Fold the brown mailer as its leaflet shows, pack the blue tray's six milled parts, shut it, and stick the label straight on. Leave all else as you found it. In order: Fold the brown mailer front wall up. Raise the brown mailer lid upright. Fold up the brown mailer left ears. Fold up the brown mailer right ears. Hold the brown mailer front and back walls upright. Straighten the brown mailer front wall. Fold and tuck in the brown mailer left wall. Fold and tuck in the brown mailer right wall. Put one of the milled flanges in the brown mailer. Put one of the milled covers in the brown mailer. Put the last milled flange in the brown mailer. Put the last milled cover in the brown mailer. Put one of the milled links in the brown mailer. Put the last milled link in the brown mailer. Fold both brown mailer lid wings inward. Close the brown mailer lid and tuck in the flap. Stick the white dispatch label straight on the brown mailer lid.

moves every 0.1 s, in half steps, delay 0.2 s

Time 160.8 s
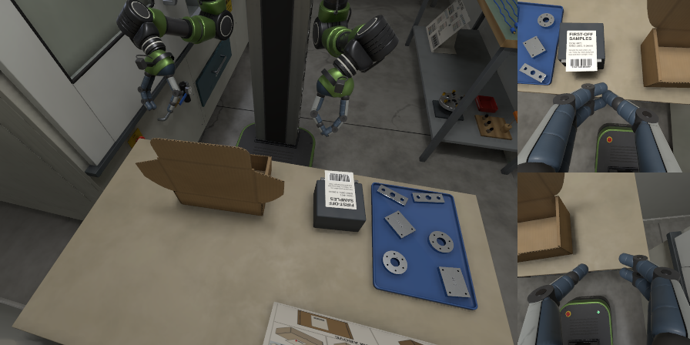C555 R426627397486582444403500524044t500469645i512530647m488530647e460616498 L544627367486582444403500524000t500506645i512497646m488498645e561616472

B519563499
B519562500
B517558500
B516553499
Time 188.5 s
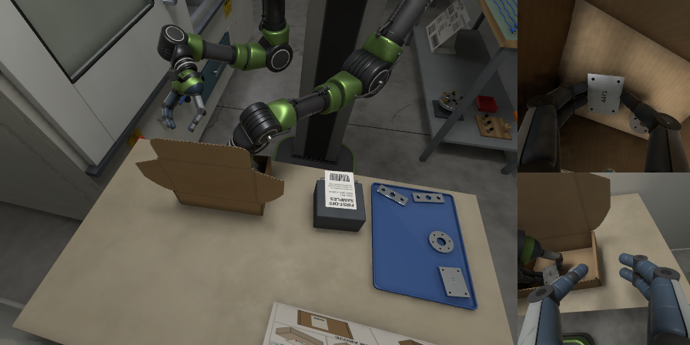C555 R439628381480557421403500525044t500469645i512530647m488530647e508625463 L479662354502600500401502483046t500532645i512469647m488469647e567608405

hold
Li500496500
Lt500502500m500498500
hold
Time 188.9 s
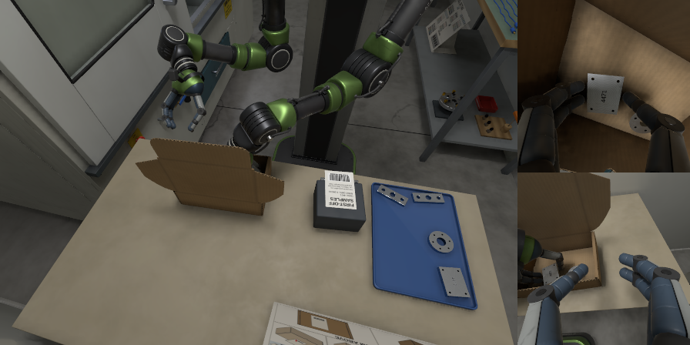C555 R439628381480557421403500525044t500469645i512530647m488530647e508625463 L479662354502600500401502483058t500538645i512463647m488463647e567608405

L501468502496500501500
L499412503488502503500
L511368500480502504500
L535354497474500504500
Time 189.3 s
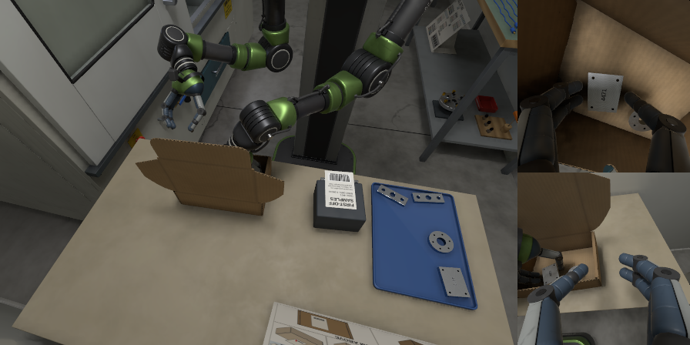C555 R439628381480557421403500525044t500469645i512530647m488530647e508625463 L478659354501600499401501483060t500539645i512462647m488462647e567609405

L576382491474498504500
L621426484477498503500
L653466480482498503500
L669488480486498501500
